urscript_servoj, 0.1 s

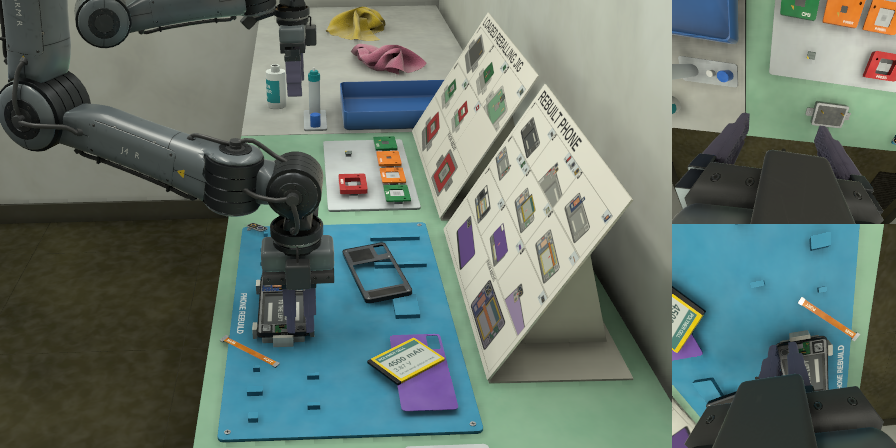R joints -11 -3 22 95 -19 -83 86, 337 -354 31, 1 0 -100, -100 -1 -1, 15. L joints -15 -3 14 117 11 -101 -28, 330 335 146, 2 -2 -100, -4 -100 2, 94. Torso joints 609. Base. Camera 358 -1350 706, 3 88 -47, 100 -3 -1
servoj([-0.1983, -0.0446, 0.3858, 1.6663, -0.3283, -1.4555, 1.5025]) # right
rq_move(215) # right
servoj([-0.2624, -0.0560, 0.2487, 2.0430, 0.1944, -1.7610, -0.4851]) # left
rq_move(0) # left
set_torso([0.609])
set_base([0.000, 0.000, 0.0000])

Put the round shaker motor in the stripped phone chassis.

rq_move(188) # right
